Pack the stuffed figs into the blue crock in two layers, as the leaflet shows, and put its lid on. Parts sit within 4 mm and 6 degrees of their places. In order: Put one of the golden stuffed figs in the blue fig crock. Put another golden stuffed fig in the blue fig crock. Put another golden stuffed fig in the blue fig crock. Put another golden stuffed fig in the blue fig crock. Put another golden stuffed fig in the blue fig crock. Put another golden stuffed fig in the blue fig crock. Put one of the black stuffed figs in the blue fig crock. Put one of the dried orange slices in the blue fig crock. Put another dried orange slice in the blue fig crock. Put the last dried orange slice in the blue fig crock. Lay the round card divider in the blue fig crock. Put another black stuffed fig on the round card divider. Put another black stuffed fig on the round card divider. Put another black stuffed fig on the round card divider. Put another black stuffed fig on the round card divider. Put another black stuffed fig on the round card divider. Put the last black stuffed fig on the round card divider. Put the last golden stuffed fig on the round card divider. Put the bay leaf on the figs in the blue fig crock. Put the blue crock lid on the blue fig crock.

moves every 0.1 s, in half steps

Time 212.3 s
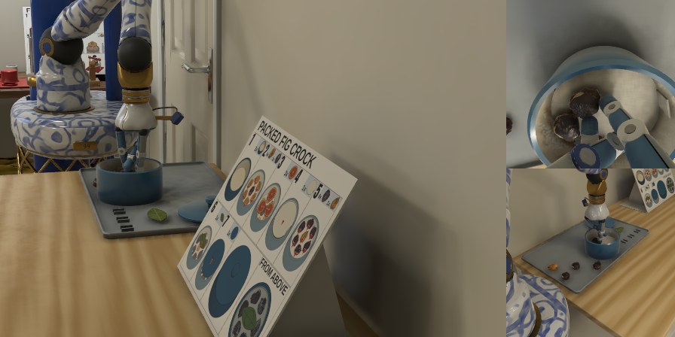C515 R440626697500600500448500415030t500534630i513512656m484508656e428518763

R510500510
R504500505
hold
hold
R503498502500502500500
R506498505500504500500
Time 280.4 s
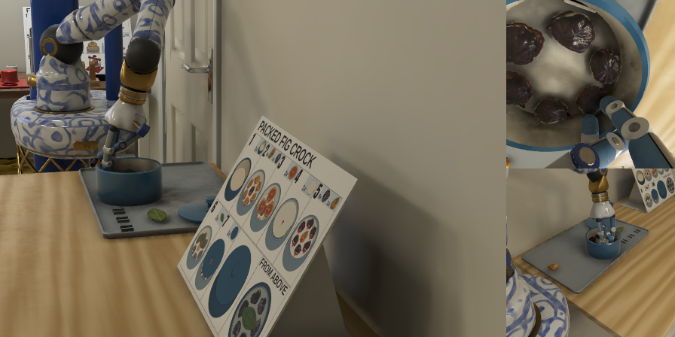C515 R427624696473596503404473494029t500534630i512513655m486507655e441529768

R503506500500500500500
R504502498500506500500
R505500496500510500500i500499500
R505500496500510500500i500498500
R505500496500510500500
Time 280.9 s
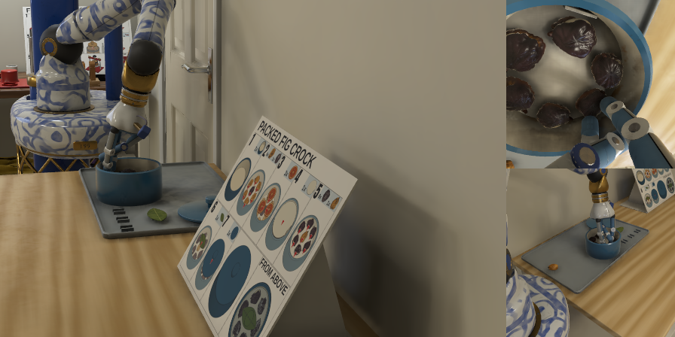C515 R428624695472596504404472498030t500534630i512513655m485508655e441531767

R507500498500510500500
R507500498500510500500i501498500
R504500498500508500500
R501500498i501499501
hold
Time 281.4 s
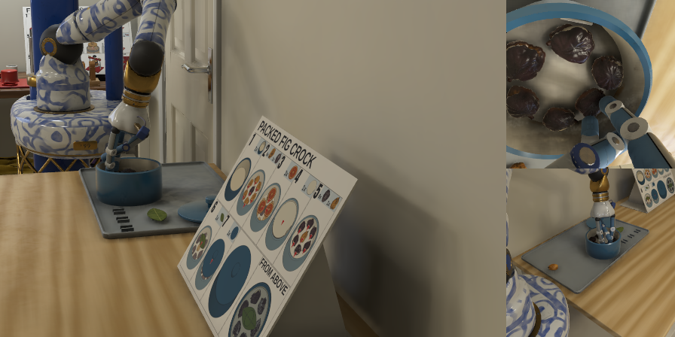C515 R429624695473596506404472506030t500534630i513512655m485508655e441532765

Ri501499500
Ri498498499
Ri500499500
Ri503501500m502499500
hold
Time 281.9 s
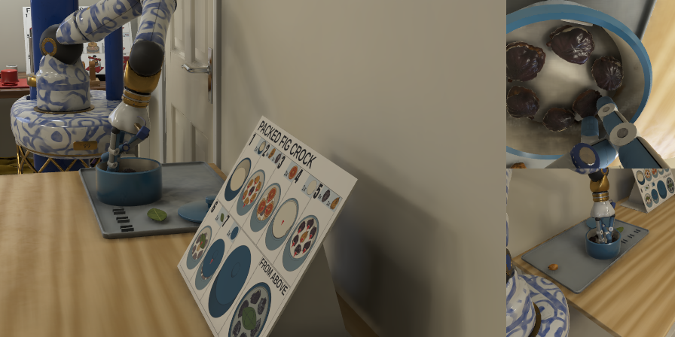C515 R429624695473596506404472506028t500534630i511510655m484508655e441532765

Ri504502500m502499500
Ri504503500m501500500
Ri505504500
Ri505504500
R500496500500500497500i506504500
R503482500501494496500i506505500
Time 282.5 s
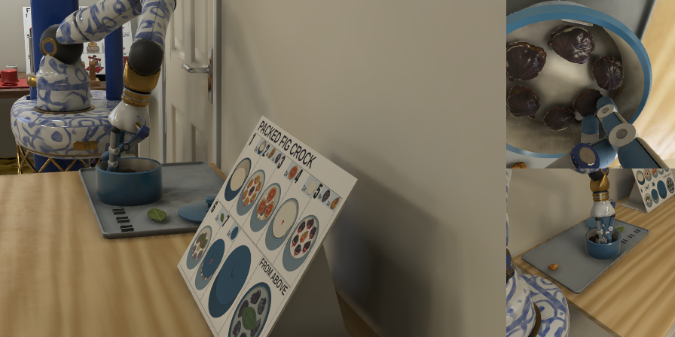C515 R429624695474596506404474505027t500534630i510510655m485508656e441532765

R504470498502480487500i500501499e484470508
R510464497503454475500i499500499
R511470496507426470500m499500500
R508482496511402478500t500501499i504502501
R507494498512388487500i504503501
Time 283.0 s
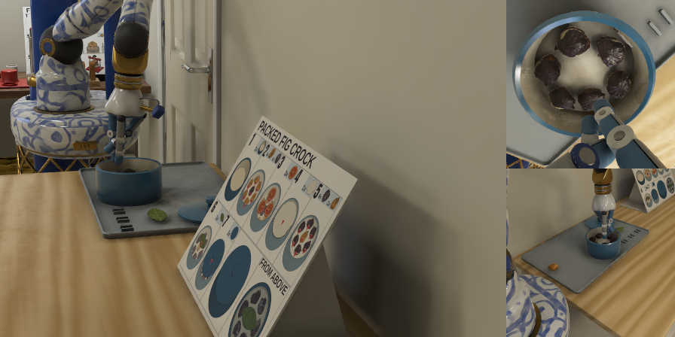C515 R432617694490599502416493446026t500534629i507509654m485508655e432520765

R506498499512384491500t500500501
R504498498509384492500
R504498498508384493500i504502501e468482486
R504498498506384495500
R504498498506384495500
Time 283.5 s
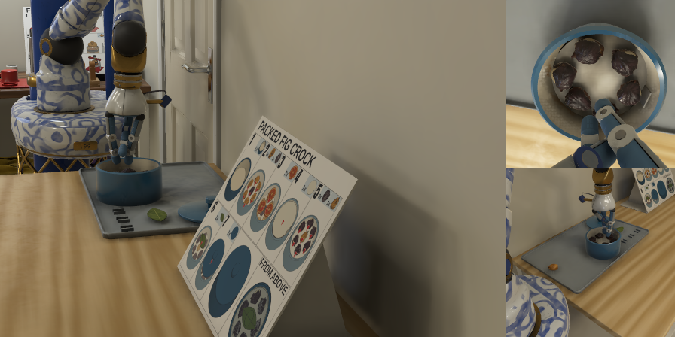C515 R434617693494600501507501400026t500533630i508509655m484508656e422513761

R504498498505382494500
R504496498505382494500
R506498499505384494500e471490486
R504498498504384495500i504503501
R504498498501390496500
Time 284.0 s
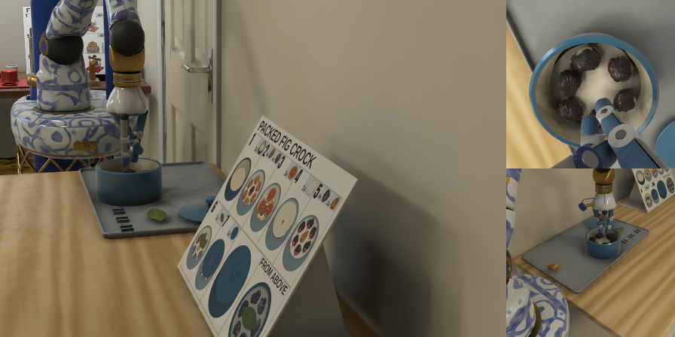C515 R435616693498600500591502459026t500533630i508510655m484508656e413510757

R503498500501408496500
R503498500501434496500i504503501
R503500500501468498500
R500500500500490500500
Ri504502501
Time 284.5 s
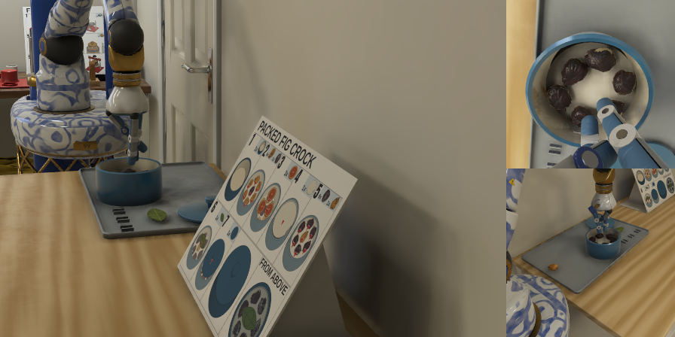C515 R435616692500600500600500498027t500533630i509511655m484508656e409509755

hold
Rt500498502i506503501m499501500
Rt500477516i517509502m487508502
Rt500445525i537519500m467520500
Rt500417520i549524495m455527494
Rt500410500i546522491m457526489
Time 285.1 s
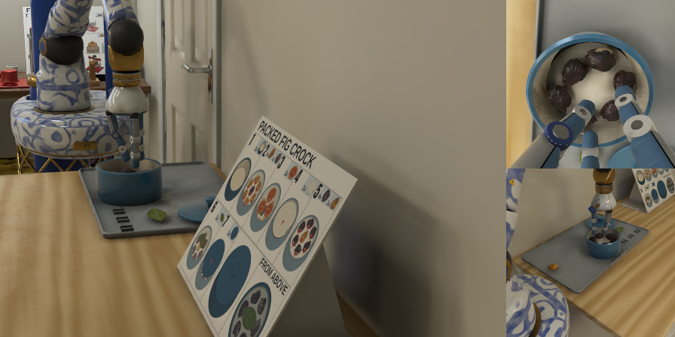C515 R435616692500600500600500498060t500481656i538525658m457524656e409509755

Rt500438492i533516489
Rt500468491
hold
Rt500497498m498501499
Rt500502501i499500500m501499501
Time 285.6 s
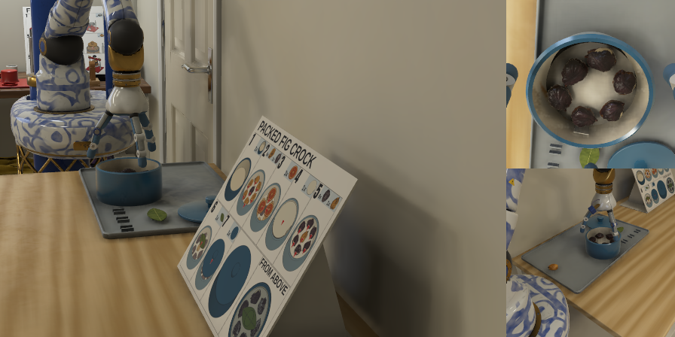C515 R435616692500600500600500498142t500418647i571541647m429541646e409509755

Rt500525508i492497504m509494505
Rt500559509i472487509m529483510
Rt500584496i451476509m547472508
Rt500588476i453477505m545473504
Rt500556476i470485501
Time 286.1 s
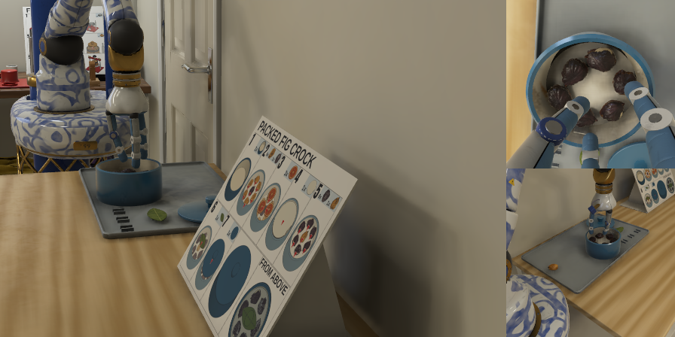C515 R435616692500600500600500498035t500504649i530522657m469517657e409509755

Rm514492499
Rt500510492i492495498m507496499
hold
R493502502500502500500
R481510506500504500500
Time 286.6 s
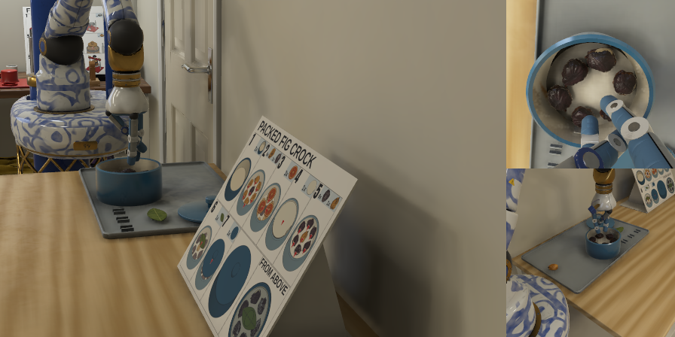C515 R435616693500600500600500497030t500534630i513512655m485508656e409509755

R471518509500506500500
R470522510500508500500
R476518509500506500500
R486508505
R496502502
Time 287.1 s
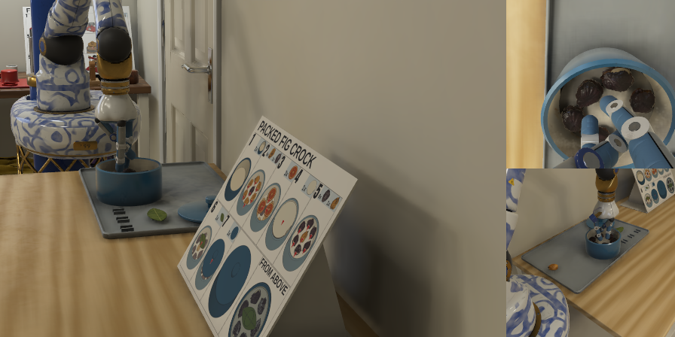C515 R429621695500600500600500493030t500534630i513512655m485508655e407508755

hold
hold
R504514501
R507530500
R503528500
R494514501500502500500
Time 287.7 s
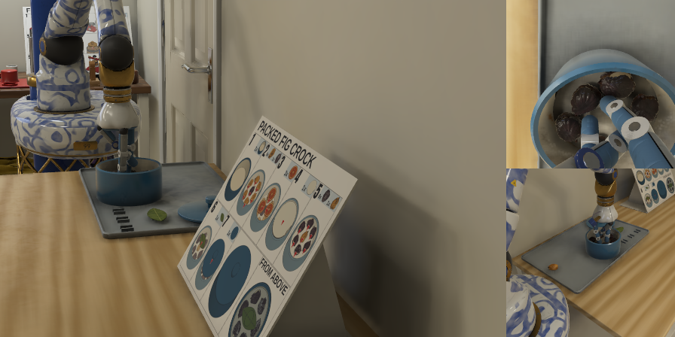C515 R430625695500600500600500493030t500534630i513512655m485508655e408510753

R492504501500504500500
R493502500500506500500
R497500500500506500500
hold
hold
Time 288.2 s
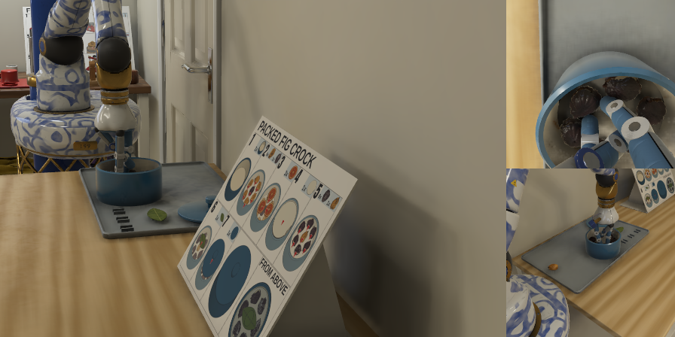C515 R428626695500600500599500489030t500534630i513512655m485508655e408510753

hold
R498500499500504500500
R496500499500508500500
R496500499500510500500
R494500501500510500500
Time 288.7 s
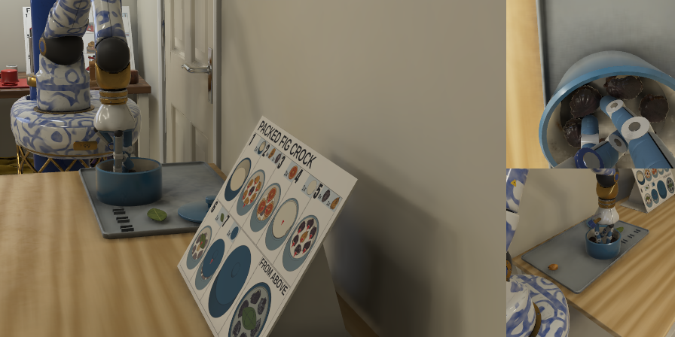C515 R428626695500600500599500483030t500534630i513512655m485508655e408510753

R494500501500510500500
R496498499500510500500
hold
R500496500
R511478496
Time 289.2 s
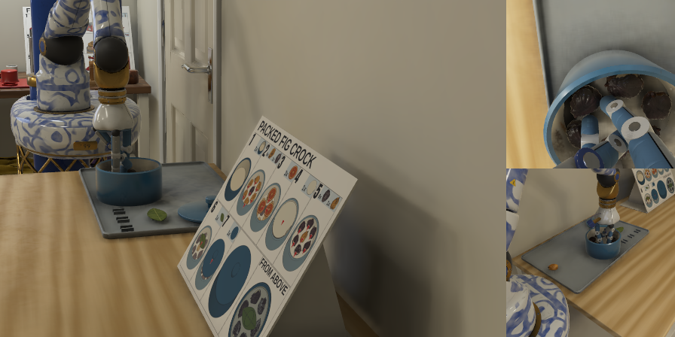C515 R427625695500600501597500478030t500534630i513512655m485508655e408510753

R523458492
R537452490
R543462489
R530480493
R512494497e511502506
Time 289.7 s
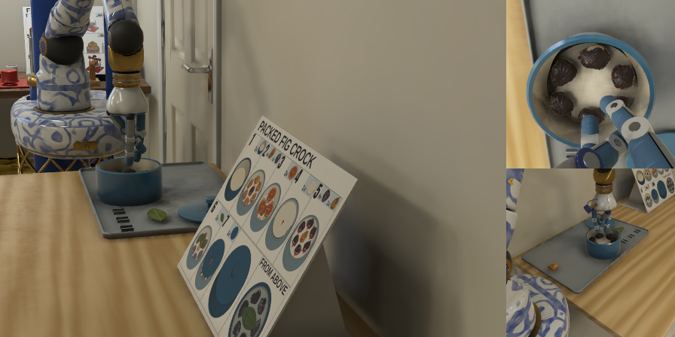C515 R435616692500600500598500478030t500534630i513512655m485508655e410509756

R502498501498500499500
hold
R498500499
R498502499500498500500
R495504496500480500500
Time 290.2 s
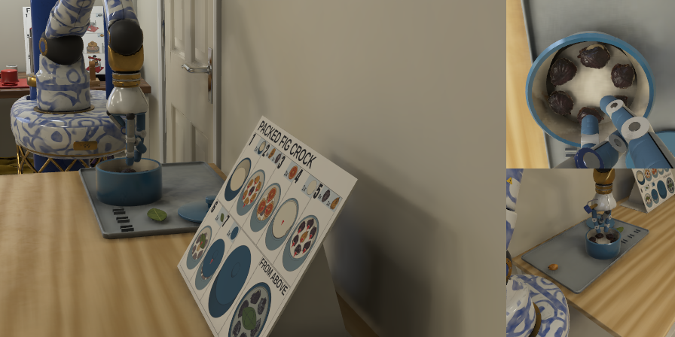C515 R435616692500600500598500480030t500534630i513512655m485508655e411509756

R488508493500462500500
R482510491500452500500
R482512491500448500500
R483510492500446500500
R484512491500448500500
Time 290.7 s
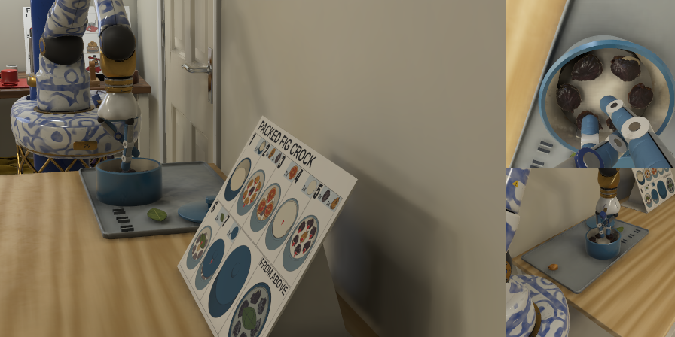C515 R431619690500600500598500521030t500534630i513512655m485508655e406510752

R488520493500464500500
R492526494500480500500
R497518498
hold
hold
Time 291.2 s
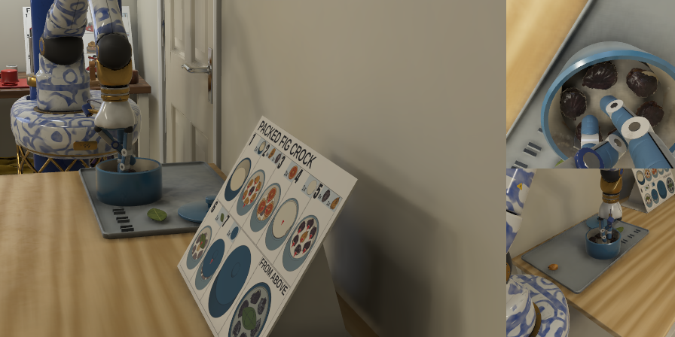C515 R429623689500600500592500539030t500534630i513512655m485508655e405512749

hold
R500508500
R500516500
R498514499
R497508498
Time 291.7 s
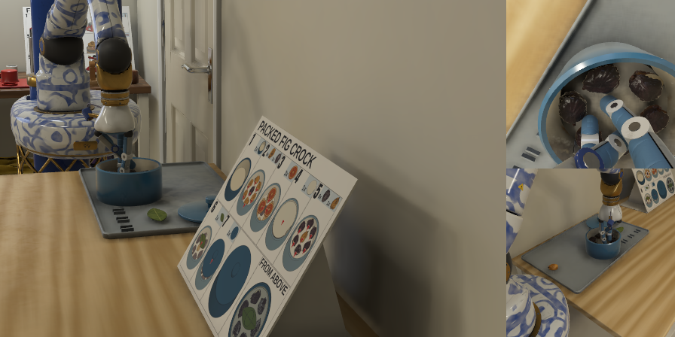C515 R429626689500600500592500538030t500534630i513512655m485508655e405513748

R498502496
R498500496
R496500495
R496500495
hold
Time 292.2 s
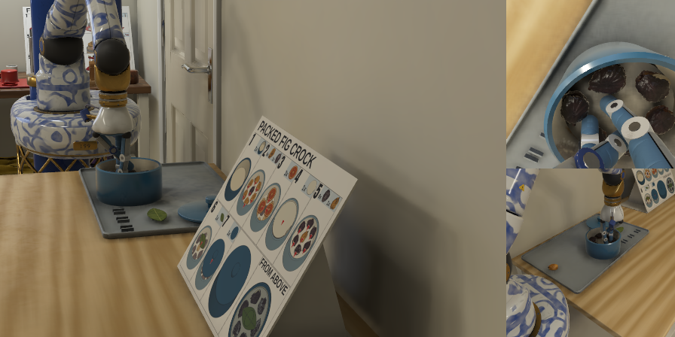C515 R429626688500600500592500538030t500534630i513512655m485508655e405514748

hold
hold
R502476507500502500500
R506458512499512502500
R506466509495548504500
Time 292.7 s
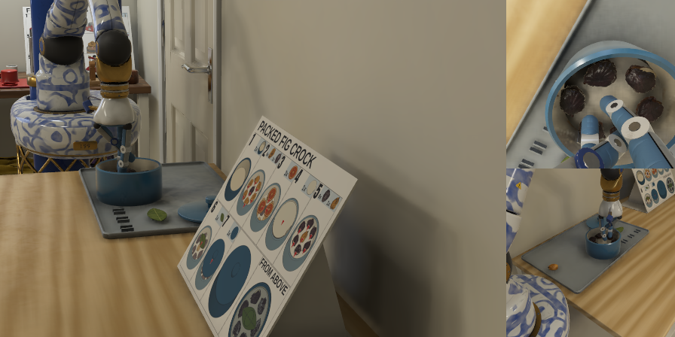C515 R429620689499600499595501531030t500534630i513512655m485508655e405511750

R503484502494584505500
R501494498491604506500e544502528
R501496498488606503500
R501498498485608504500
R500498497484608501500
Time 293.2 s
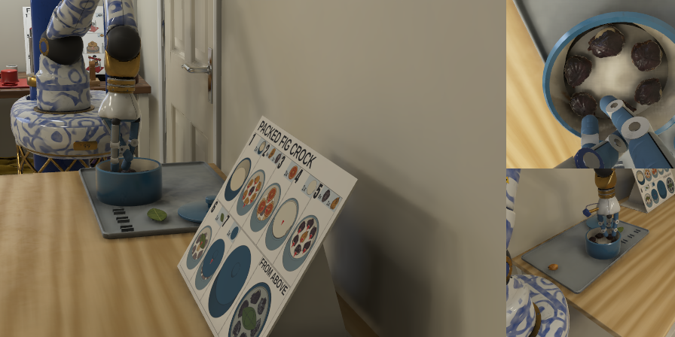C515 R429619689492599492580502441030t500534630i513512655m485508655e415511757

R501498498483606500500
R500496500481606499500e549514531
R501496498480606497500
R501498498478606496500
R500498497475604494500
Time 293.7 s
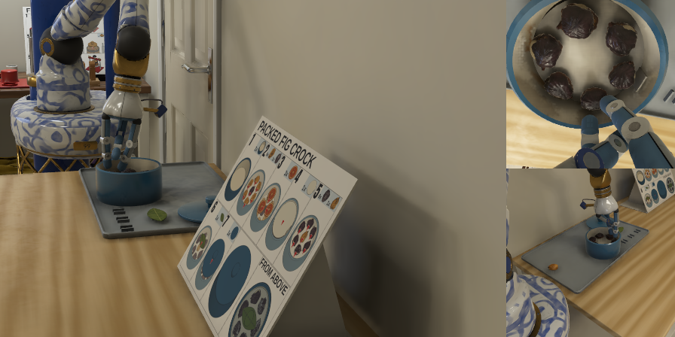C515 R430618688485598486506487401030t500534630i513512655m485508655e427515765

R500498497473602493500
R501498498478586493500
R500500500482566494500e533524522
R497508498491536496500
R494516495497512498500
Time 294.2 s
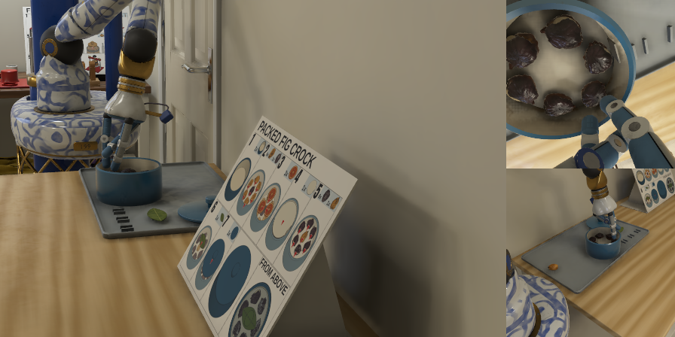C515 R429619688480596481442473423030t500534630i513512655m485508655e435520770

R493520492
R494520495
R497512498
hold
hold
R498502499
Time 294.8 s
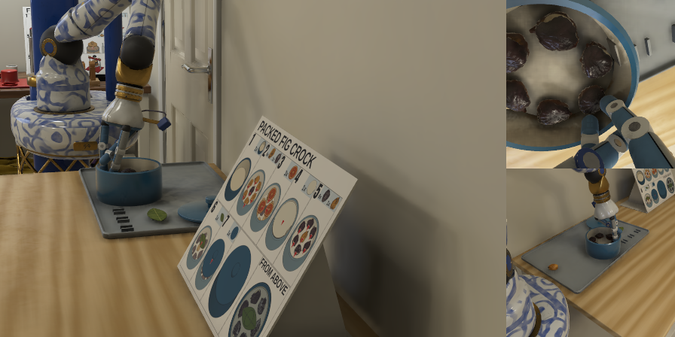C515 R428623686480596481442473423030t500534630i513512655m485508655e436522768

R497506498500502500500
R498508499
R500506500
R502504501
R502502501500502500500
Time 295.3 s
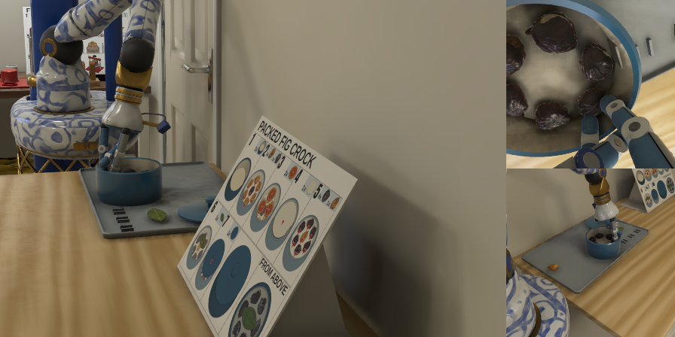C515 R428624686480596481441473424029t500534630i513512655m485508655e436523768

R504500501i499500500
R504500501500502500500m499500500
R503500502500504500500
R503500502
hold
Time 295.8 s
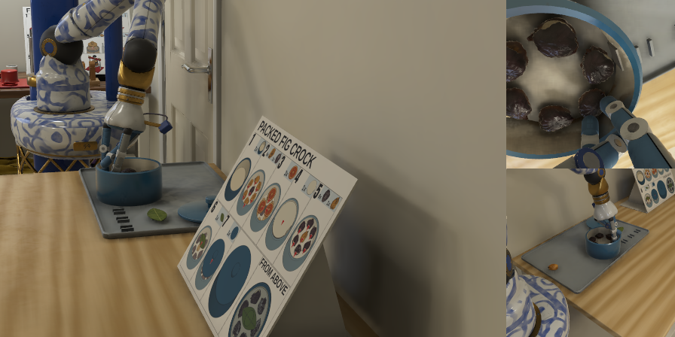C515 R429624687479596482439473426030t500534630i512513655m484508655e437524768

R502498501i500499500
R500490500
R500484500
R500488500
hold
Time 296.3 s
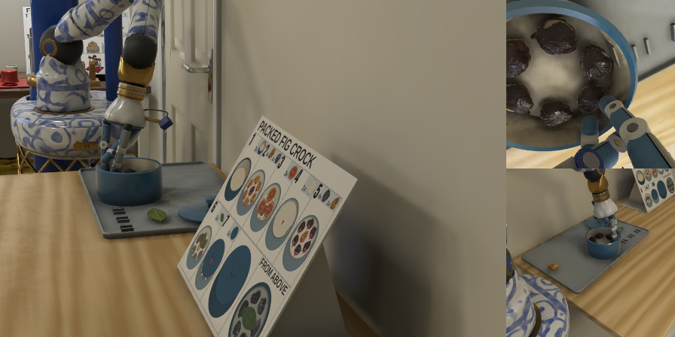C515 R429622687479596482439473426030t500534630i512512655m484508655e436523769

Ri500501500
hold
R499496502500502500500
R507484508500508497500
R515472514500518493500
R516474515503540482500
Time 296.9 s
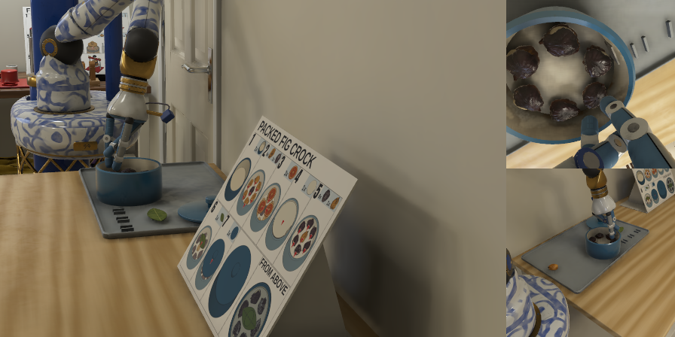C515 R431618689482597484431476432030t500534630i512513655m484508655e436521770

R515484514506562475500
R512488511507572473500
R512488511511570476500e494500485
R512490511511560478500e495502486
R510494507509544484500
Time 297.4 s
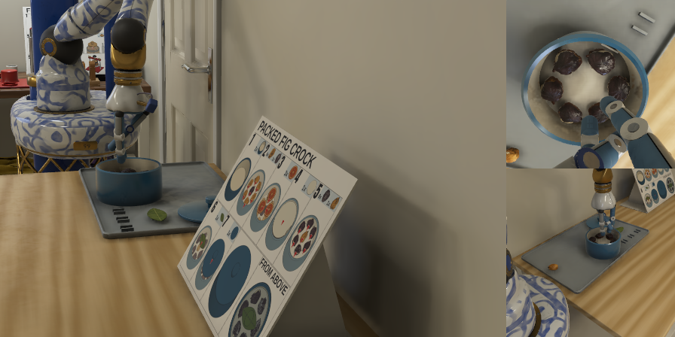C515 R435615692498600498402498482030t500534630i512513655m484508655e434520768

R505496504505524494500
hold
hold
hold
Rt500499500i501500500
Rt500485512i509504502m492505502
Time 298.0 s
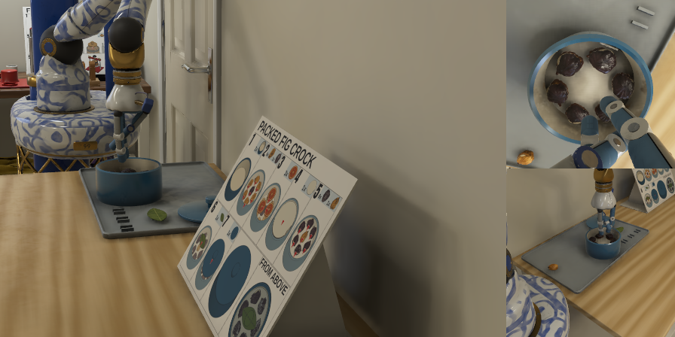C515 R436615692500600500401499489030t500533630i513513655m484508656e434520767

Rt500454524i529514501m473516501
Rt500424524i546523496m456526495
Rt500405506i546522491m455527490
Rt500431495i534517489m467520489
Ri519509492
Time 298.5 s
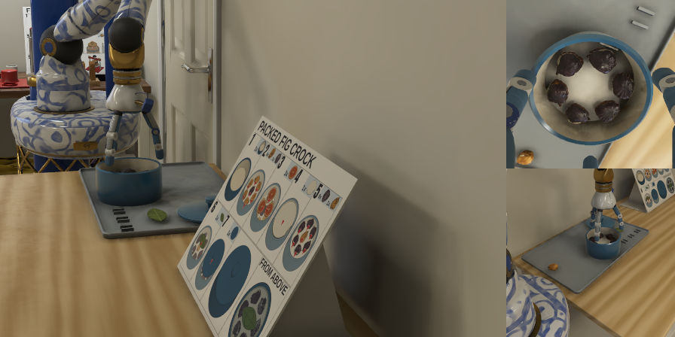C515 R436615692499600500401499489125t500433653i562537650m436537650e434520767

Rt500485493
Rt500492497m497502499
Ri501501500
R498500506t500508500i496498500m505497500
R500500517t500513500i490495500m510494500
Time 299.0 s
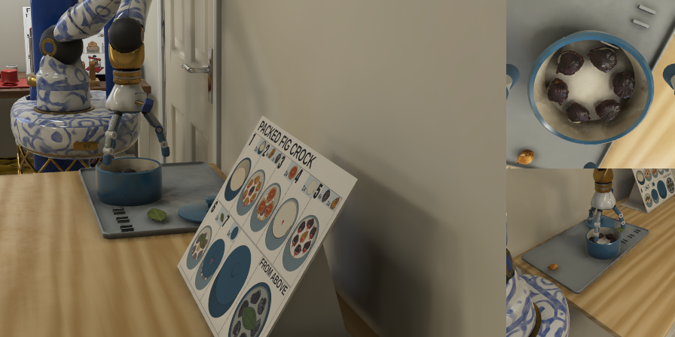C515 R435615693499600500401499489140t500424647i568539647m432539647e433520767

R499500532i490494500m510494500
R501500546t500508499i490494499m509495499
R500502557t500506500i490494500m510495500
R501502563t500505500i490494500m510494500
R500502564t500505500i489494500m510494500
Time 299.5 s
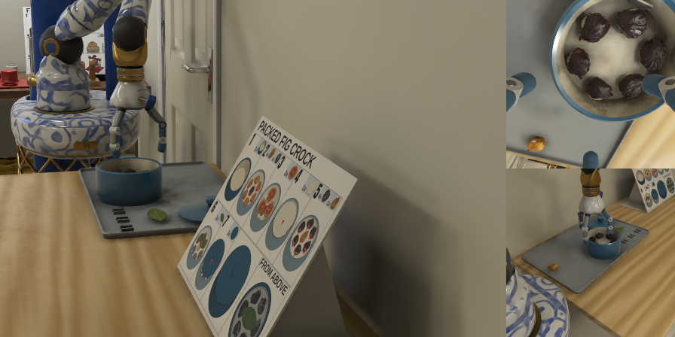C515 R436616707500600499401500489106t500436647i552530647m448530647e433514777

R501502563t500506500i490494500m510494500
R501502563t500507500i490494500m510494500
R500502564t500508500i490494500m510494500e492480544
R501502566t500509500i490494500m510494500e491480546
R502504564t500509500i490494500m510494500e488480543
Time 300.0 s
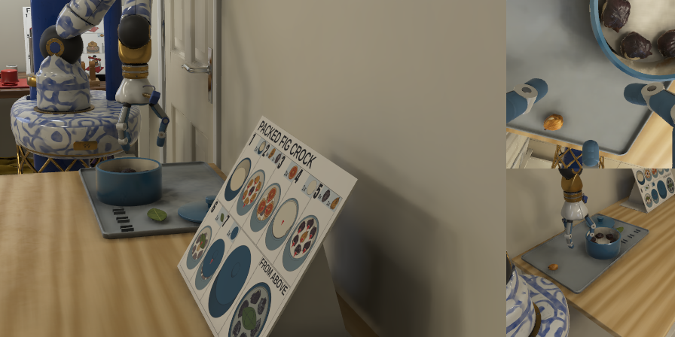C515 R436616724500600499401500489075t500448647i536521647m463521647e430507789

R501504563t500508500i490494500m510494500e483482542
R500502564t500510500i490494500m511494500e481482543
R501502566t500512500i494497500m509495500e479480542
R501502566t500512500i496498500m505497500e479482539
R500506560t500513500i496498500m503498500e481486536
